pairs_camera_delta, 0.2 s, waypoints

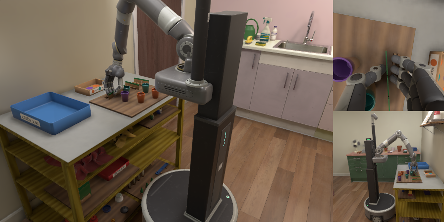R -345 -127 1532, -22 92 32, -87 -34 37, 10, tips 0 -18 176, 30 16 178, 0 16 178, -30 14 178. Base. Camera 1433, 2 -89 -45

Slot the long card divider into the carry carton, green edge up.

position x=+0 y=+0 z=+1 rotation rx=+0.0 ry=+0.1 rz=+0.0 grip=-1 thumb thumb_x=+0 thumb_y=+0 thumb_z=+0 index index_x=+0 index_y=+0 index_z=+0 middle middle_x=+0 middle_y=+0 middle_z=+0 ring ring_x=+0 ring_y=+0 ring_z=+1 | base forward=+0 left=+0 turn_left=+0.0
